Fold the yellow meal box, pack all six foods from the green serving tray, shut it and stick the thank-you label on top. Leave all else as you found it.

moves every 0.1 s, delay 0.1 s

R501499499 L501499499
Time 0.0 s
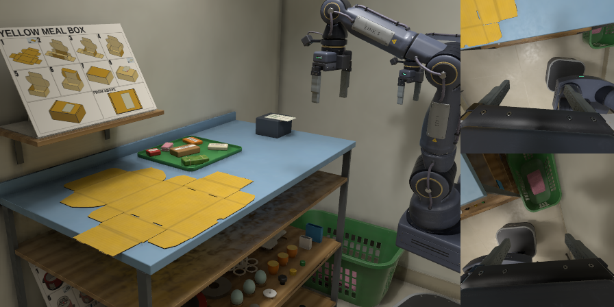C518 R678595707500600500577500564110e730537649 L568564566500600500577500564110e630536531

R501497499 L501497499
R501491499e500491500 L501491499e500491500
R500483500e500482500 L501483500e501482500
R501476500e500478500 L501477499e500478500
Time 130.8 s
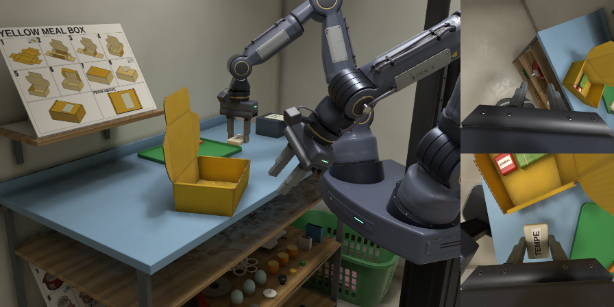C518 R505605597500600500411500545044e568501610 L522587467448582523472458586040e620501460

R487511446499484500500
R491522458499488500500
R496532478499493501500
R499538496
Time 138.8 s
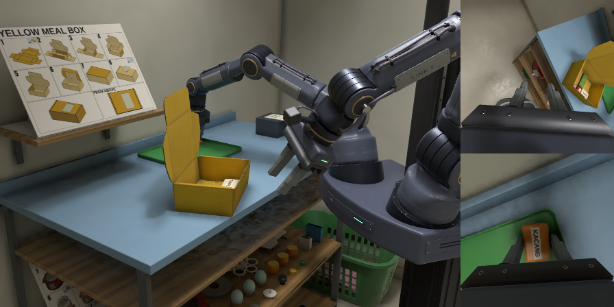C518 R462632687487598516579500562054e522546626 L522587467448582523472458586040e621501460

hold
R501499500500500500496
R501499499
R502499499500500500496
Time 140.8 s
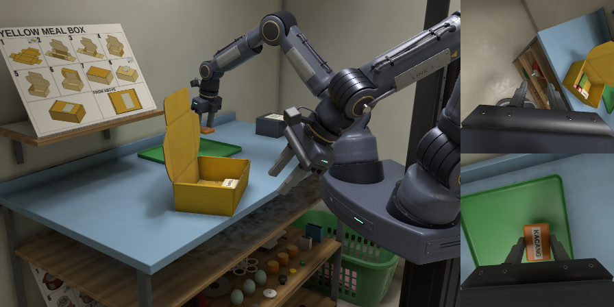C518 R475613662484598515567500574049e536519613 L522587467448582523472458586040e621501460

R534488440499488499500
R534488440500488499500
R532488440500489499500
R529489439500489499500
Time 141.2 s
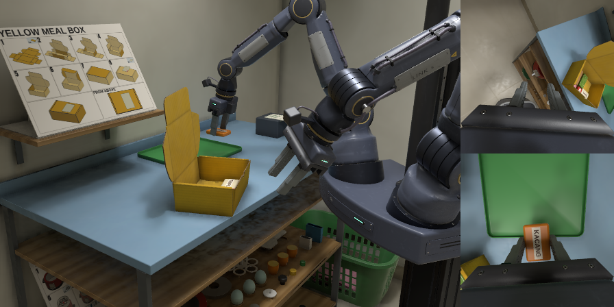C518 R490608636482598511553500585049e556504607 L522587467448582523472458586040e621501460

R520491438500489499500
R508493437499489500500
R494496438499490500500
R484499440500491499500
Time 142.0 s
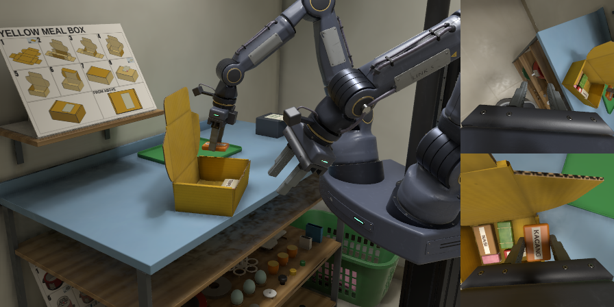C518 R486606582480598506525499597049e560500596 L522587467448582523472458586040e621501460

R491532480499497501500
R496538494
R500536501
R501528502
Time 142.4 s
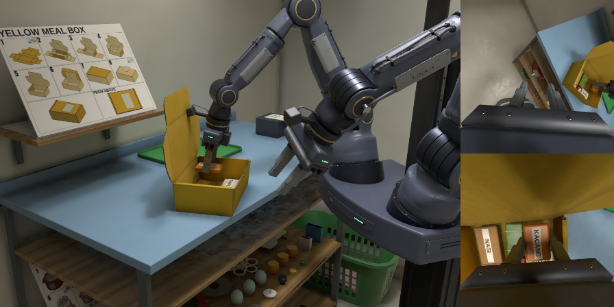C518 R482621575480598505521500598049e548505586 L522587467448582523472458586040e621501460

R501522501
R501519500
R501513500
R501506500
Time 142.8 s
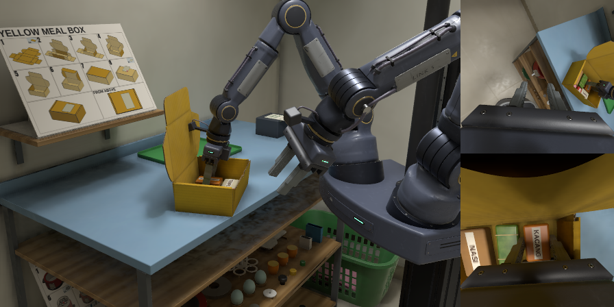C518 R482630575479598504521500598049e541510582 L522587467448582523472458586040e621501460

hold
R500500500
R500499500
hold
hold
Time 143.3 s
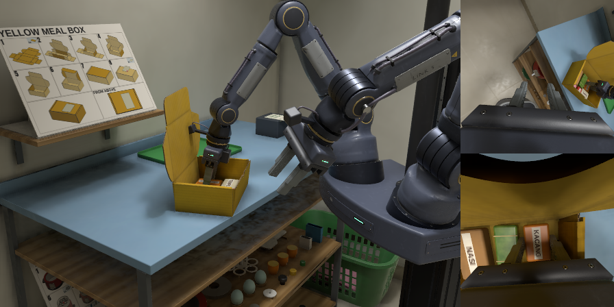C518 R482631575479598504521500598049e539511581 L522587467448582523472458586040e621501460

hold
hold
R501500502
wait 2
R501499500500499500514
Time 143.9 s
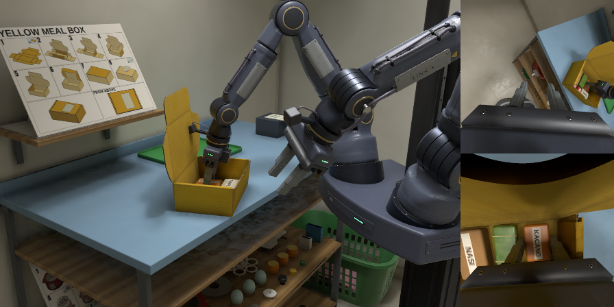C518 R482632575479598504521500598049e539511582 L522587467448582523472458586040e621501460

R501499500500499500508
R501499500500500500500
hold
hold
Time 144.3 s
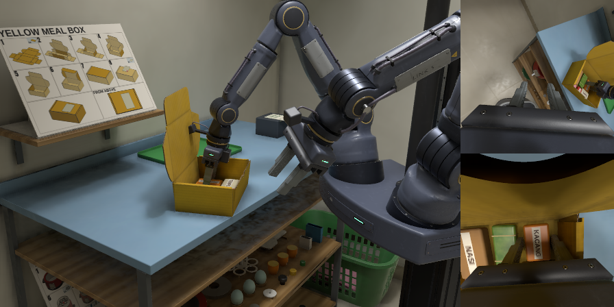C518 R482632575479598504521500598057e539511582 L522587467448582523472458586040e621501460

R500489501
R500472501
R501456500
R502448500
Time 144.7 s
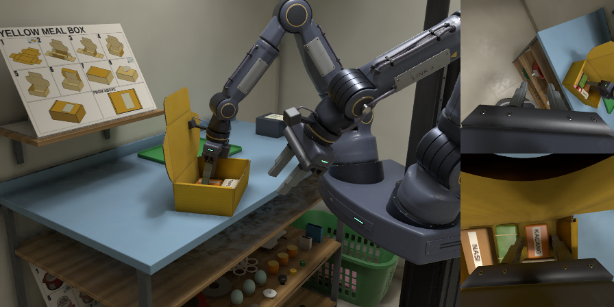C518 R482626575479598504521500598057e543508584 L522587467448582523472458586040e621501460

R509450494498497502500
R520457484495491505500
R530464476493487507500
R535469472492484508500
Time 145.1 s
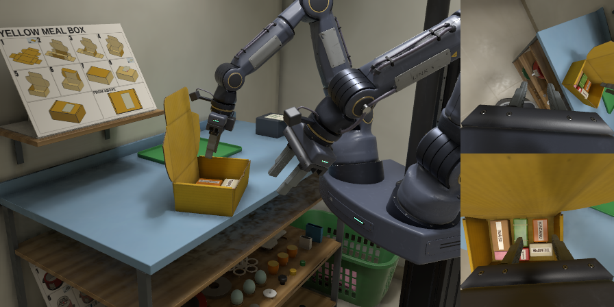C518 R486605572475597499514504599057e559500594 L522587467448582523472458586040e621501460

R536471470491483509500
R537472470491483509500
R537472471491484508500
R537472470491484508500
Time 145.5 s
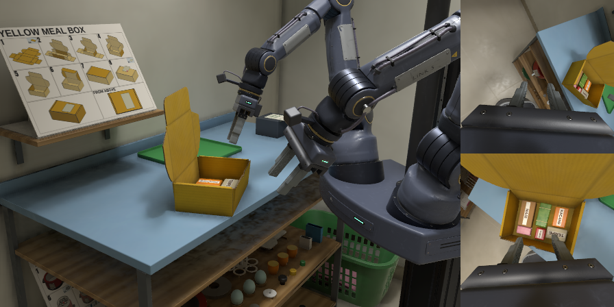C518 R502591559465591480488517598057e577499611 L522587467448582523472458586040e621501460

R528479478493488507500
R513491490
hold
R500500500
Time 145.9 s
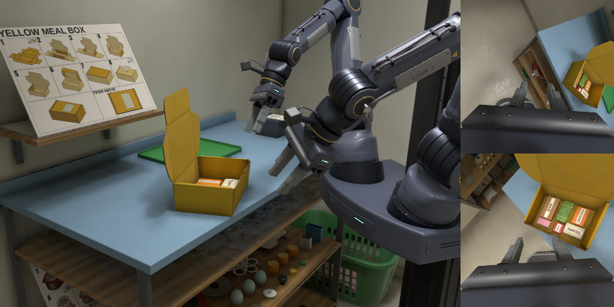C518 R513583550461585465470524592057e585503623 L522587467448582523472458586040e620501460

hold
B501501496
B502504485
B504509471
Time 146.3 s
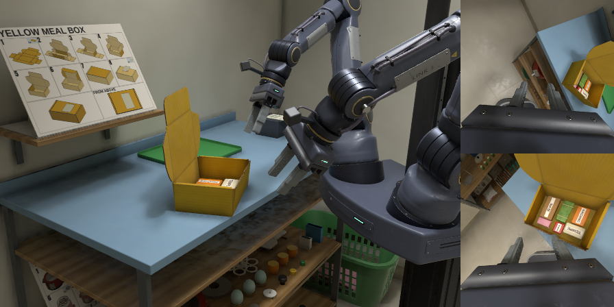C518 R513583550461585465471524593057e585503623 L521587467448582523473458587040e620501460

R501499499500499500500 B507513458
B509517447
B511519438
B512520432
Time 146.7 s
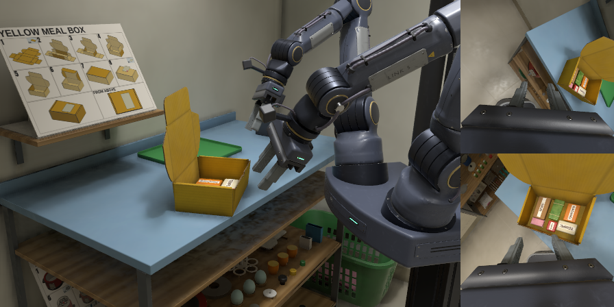C518 R513583557458585470482524595057e594503620 L512587474451582530483458589040e609501454

B512521428
B512521430
B512520433
B510518440
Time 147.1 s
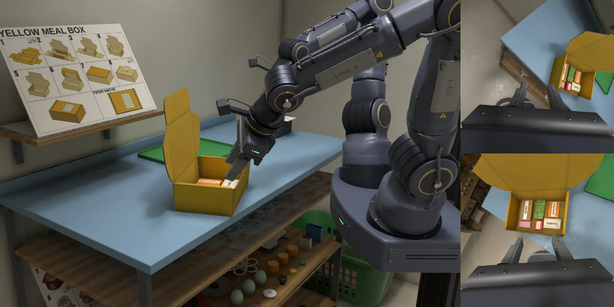C518 R516583568452585480502524597057e608503613 L497587488459582539503458591040e587501448

B508515450
B506511462
B504508474
B502504488
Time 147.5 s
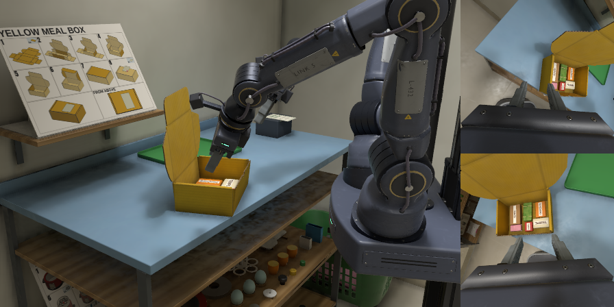C518 R519583576450585488518524595057e618503606 L488587500466582545517458589040e571501446

hold
hold
hold
hold
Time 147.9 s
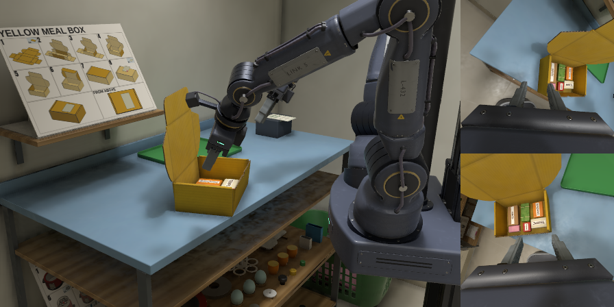C518 R520583578449585489520524595057e619503605 L487587502466582546519458589040e569501446

hold
R501504500e500505500 L501504500e500505500
R501512500e500513500 L501512500e500513500
R501519500e500519500 L501519500e500519500
R501521500e500521500 L501521500e500521500
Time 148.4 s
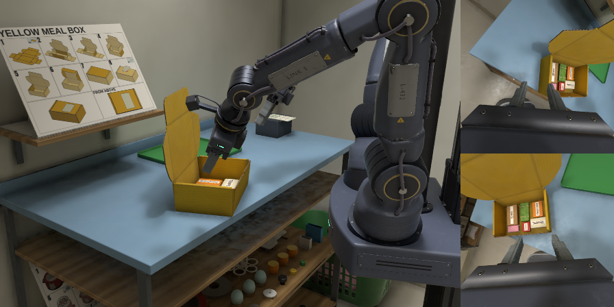C518 R520586578449585489520524595057e619505605 L487590502466582546519458589040e568503446

R501520500e500521500 L501519500e501521500
R501514500e501517501 L501514500e501516500
R501505500e501508501
hold
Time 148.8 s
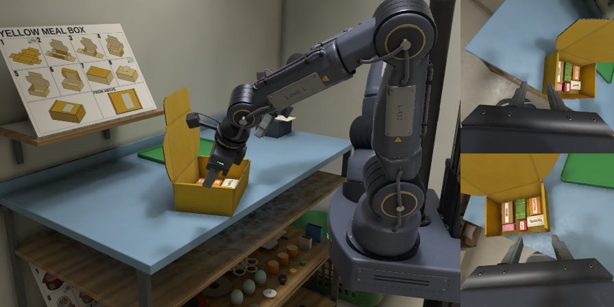C518 R520594578449586489520524595057e619514605 L487598502466582546519458589040e569512446

hold
hold
hold
R490494509502489500496 L496487502502494493475
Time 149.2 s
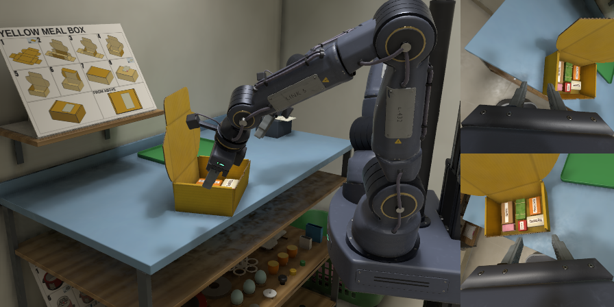C518 R520594578449585489520524595057e619514605 L487598502466582546519458589040e569512446

R479489518504478500500 L492475505504488486500
R475487522505474501500 L490471507505486483500
R475487523505473501500 L489470508505486483500
R474486524505472501496 L489467508505485483500
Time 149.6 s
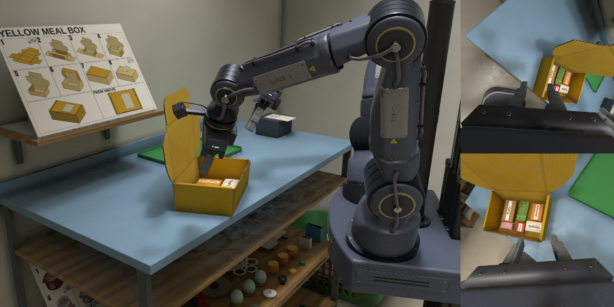C518 R511590585454586478489519598053e613512602 L483588504476586546494452587040e566512447

R471486523505470502500 L489466508505484481500
R468485523506466502496 L487462509506482479500
R465487520506465500500 L486461511507482478500
R464489517505465499496 L486462512507482478500
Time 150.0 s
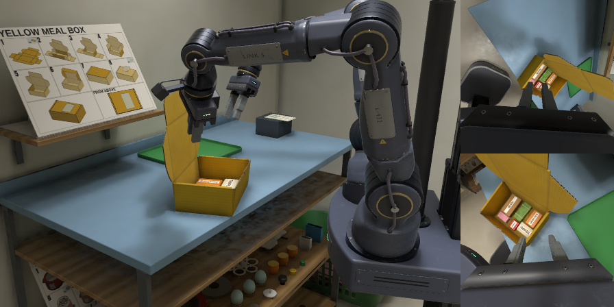C518 R497584596467588466445511583045e593510595 L477572508490587548458452577015e557514451

R464491513504466499500e433523497 L486469515506482479500
R465492512504468499496e434531501 L486476517505483480500
R470494509503472499500 L487484518504486482500
R475495508503477499496 L488491518504488485500
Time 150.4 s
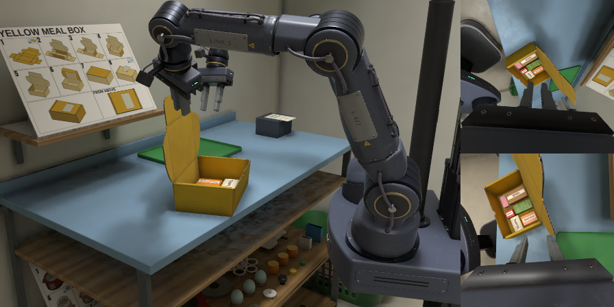C518 R481580602488591460412509547037e563520593 L470560515504584554426466558015e544518457

R478494507503480499500 L489495518503490487500
R483496505502484499496 L488496520503489486500
R492499503501492500500 L483497526504486481500
R499499501501498500497 L480497530504484479500
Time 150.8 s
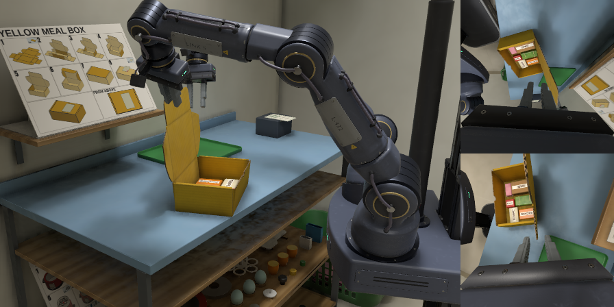C518 R472579605501592461403510521029e544536597 L464558524513579559411482543015e533524465

L480497530504484479500
R502499499500500500500 L483497527504486481500
L490499517503491489500
L498500505501497497500
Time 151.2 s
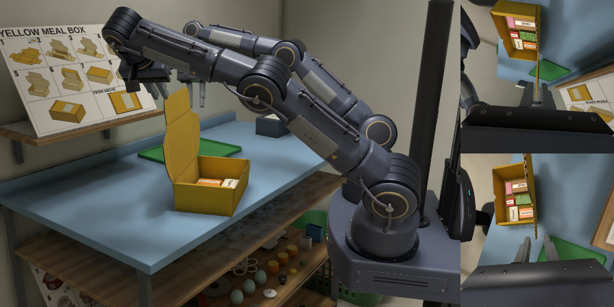C518 R472579605501592462403510520026e543537597 L456557536522571567403509522015e516539478

R502499499
hold
hold
hold
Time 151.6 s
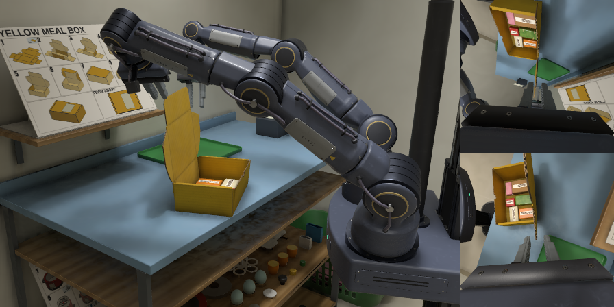C518 R472578605501592462403510520026e543537597 L455557536521571567403510521015e515541479

L501504504500501499500
L502509508500502497500
L504514512
L506514514
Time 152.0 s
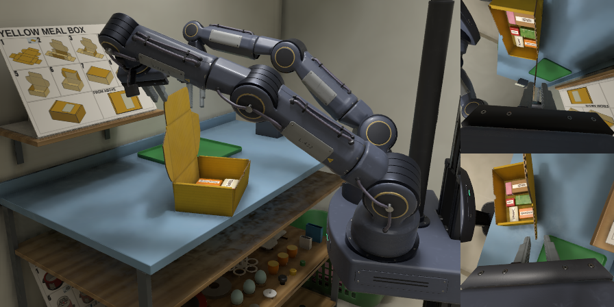C518 R472579605501592462403510520026e543537597 L455560539524570567403513522015e513544481

L508515514
L507520515499500501500
L504521513501501511500
L503520509503501521500
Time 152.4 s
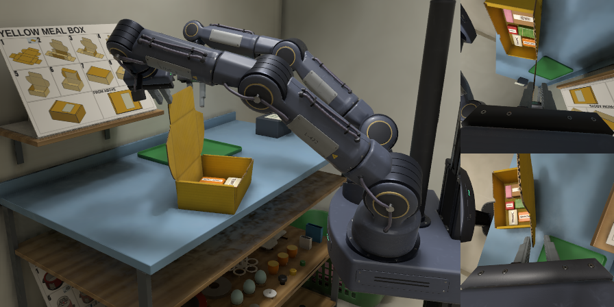C518 R472578604501592462403510520026e543537597 L457561543522569569403508522015e516539479

L505516505503500528500
L507505501505499531500
L509497497507499533500
L511499496507500533500
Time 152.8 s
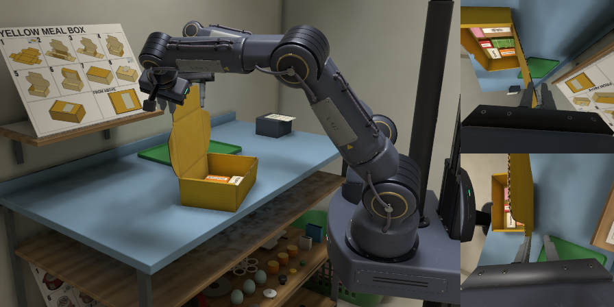C518 R472579605501592462403510520026e543538597 L459567545493566575409466521015e531524468

L510500497507500532500
L510501498508500532500
L510503497506500528500
L508504497505500523500
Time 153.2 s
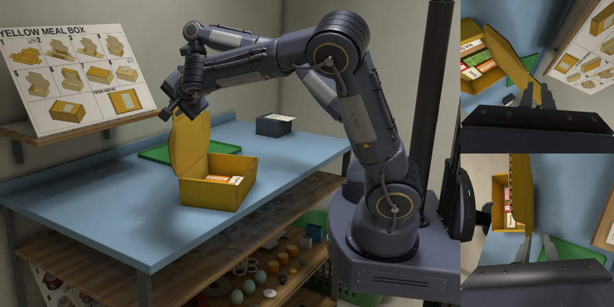C518 R472578605501592462403510520026e543538597 L464567544465547581435426515015e545518454

L506504498504500520500
L505504498504500518500
L505504500503500515500
L504504500503500513500
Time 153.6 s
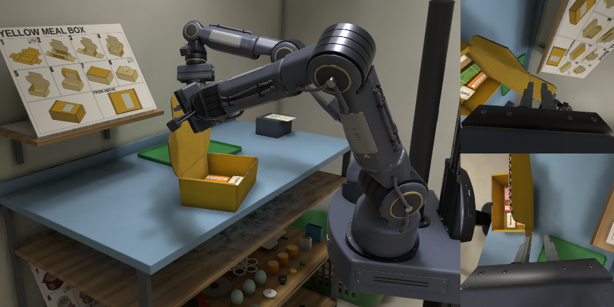C518 R472579605501592462403510520026e543538597 L466569543454530583459409509015e544523442

L506504501502501512500
L504501497503501513500
L504499498503500514500e468577470
L504502498505500518500e472582481
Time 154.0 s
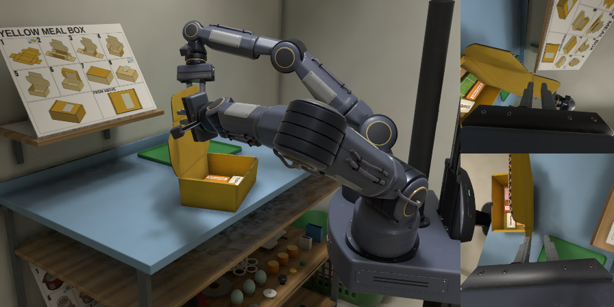C518 R472579605501592462403510521026e543537597 L467571543450518585476403506015e530549423

L505504500506500523500e477586488
L504506499507500526500e483590496
L504508500507500529500e491593504
L504510501507500531500
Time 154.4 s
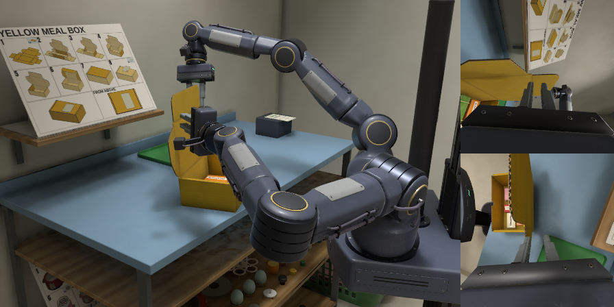C518 R472578605501592462403510520026e543537597 L468574542448492585511401497015e520585418

L504511501507501532500
L502508500505500520500
L501499500499500494500
L501491501494500476500
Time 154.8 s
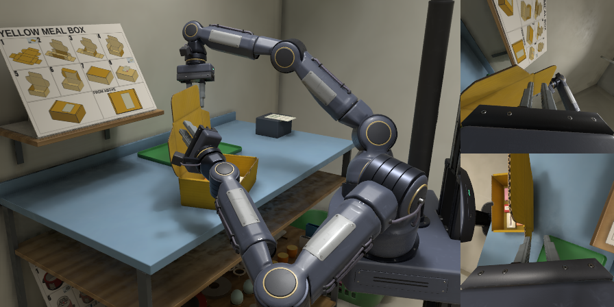C518 R472579605501592462403510520026e543537597 L469578542454469583542410490015e522623425

L501490501493500470500
L500491501493500470500
L499493500493500473500
L500494500494500475500
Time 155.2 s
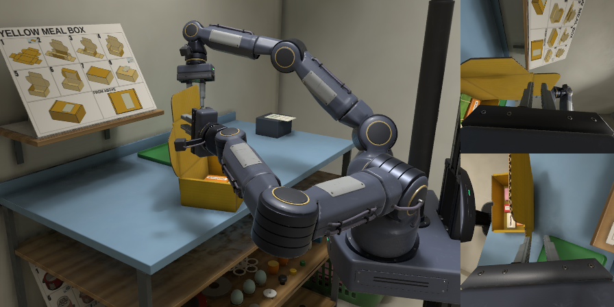C518 R472579605501592462403510520026e543537597 L469574542448500585500400500015e521583417

L500495500495500477500
L500496500495500480500
L499495499495500482500
L500494499496500483500
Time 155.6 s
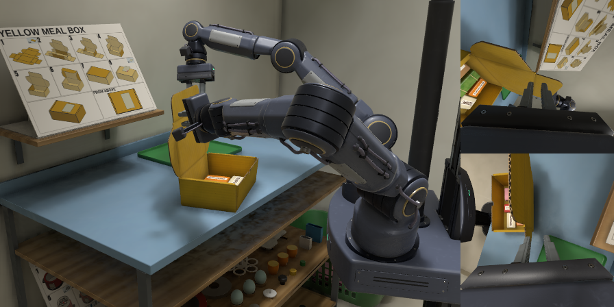C518 R472579605501592462403510520026e543537597 L468572543452524584467406508015e533543425

L501491496496500484500
L503489490496500483500
L507487480496499484500
L512483470496499487500
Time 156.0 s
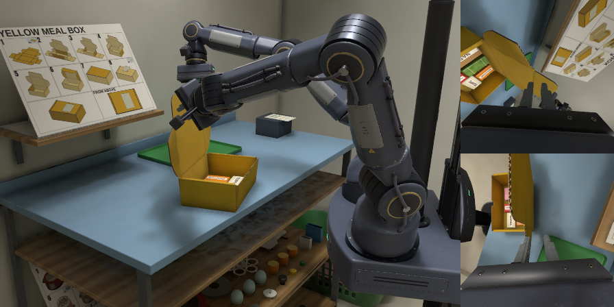C518 R472579605501592462403510520026e543537597 L469568540460540583444418513015e549519444

L512485473497500492500
L506493487499500497500
hold
L500501500
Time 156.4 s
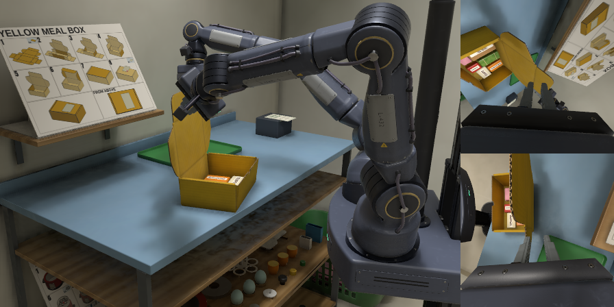C518 R472578605501592462403510520026e543537597 L472563531464546581436424515015e559515445

hold
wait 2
R502499500
hold
hold
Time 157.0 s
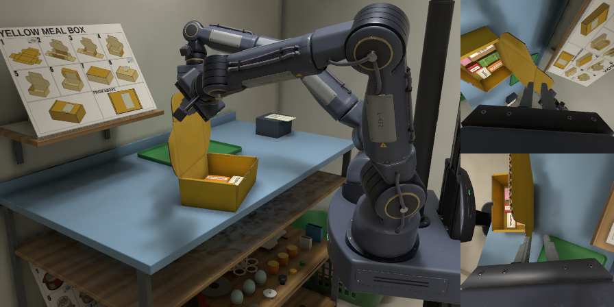C518 R472578605501592462403510521026e543537597 L472563531464546581436424515015e559515445

hold
L501500494490512506511
L500501488479524512500
L498502483475529515500
L498503483476529515500
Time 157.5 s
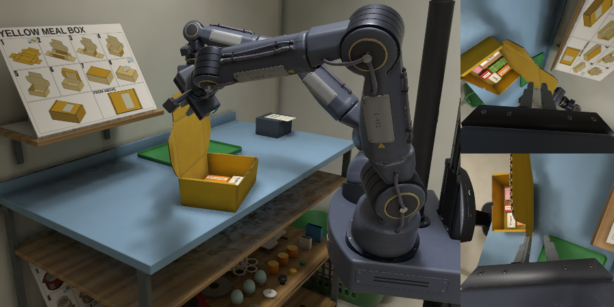C518 R472578605501592462403510521026e543537597 L472563529474556579448423537016e556516446

L497503483477528514500
L496502484477529515500
L495503485479531516500
L494504488483532515500
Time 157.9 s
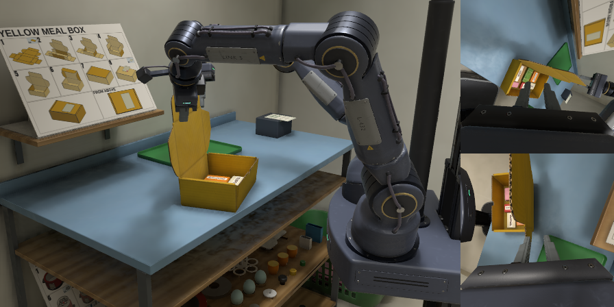C518 R472578605501592462403510521026e543537597 L470565521490578562491437577026e546519450

L492506492487533515500
L490508495490535515500e473515506
L489509499495536513500
L488511501498538512500
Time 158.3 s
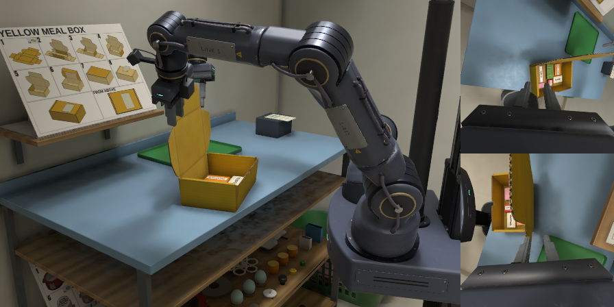C518 R472578605501592462403510521026e543537597 L466567517498588547546459579026e536523453

L488512503499538512500
L488512504500539512500
L488512504500539511500
L488512503500539511500
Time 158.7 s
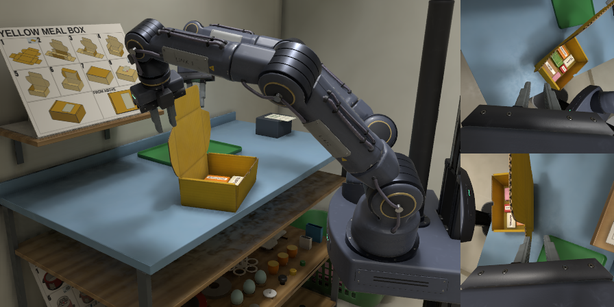C518 R472578605501592462403510521026e543537597 L460573518509590543588472539026e524533457

L488511503500538511500
L488511502500536511500
L493507501500522507500
L499502500
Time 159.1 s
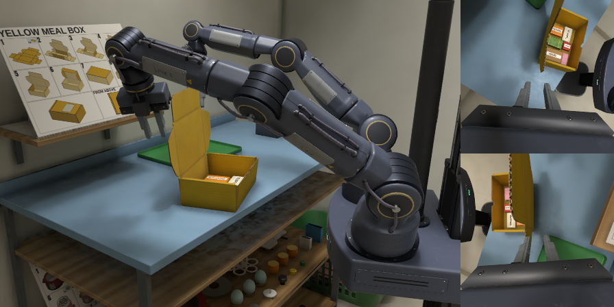C518 R472578605501592462403510521026e543537597 L454578519518592535598488483026e514543468

L502500499500501501500
hold
L501499500
hold
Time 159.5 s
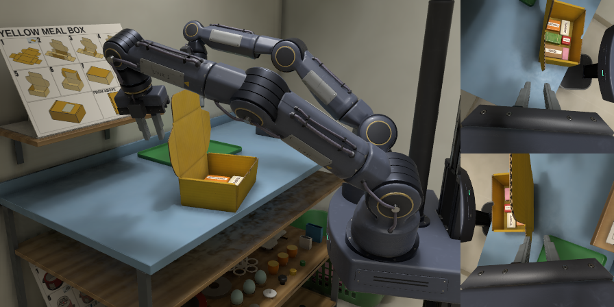C518 R472578605501592462403510520026e543537597 L454579519518592534597490477026e513544469

hold
R507499505500502500500 L504486517508500498504
R513498510500503500500 L507473534517500495500
R515497513500503500500 L509468540521500494500
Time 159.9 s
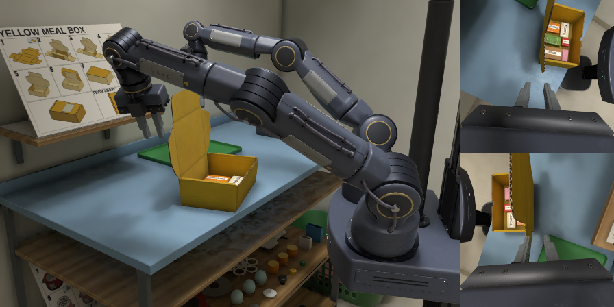C518 R473578606501592462403510522026e544536597 L454576522519590539597490477026e513544470

R514498513500503499500 L509467539521500494500
R514498513500504499500 L509467539521500495500
R513498512500504500500 L508470536519500495500
R509498507500502500500 L506480521512500497500
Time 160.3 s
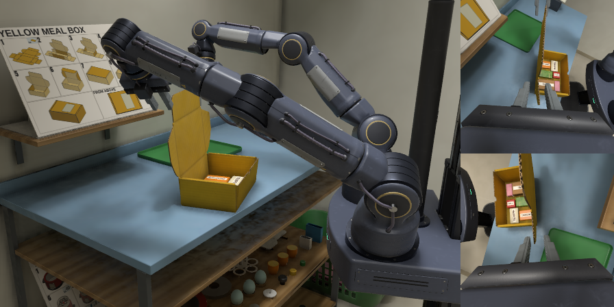C518 R479578612500592461404511527026e550532599 L457562540526572564596489473030e510548476

hold
L501499499501500500500
hold
hold
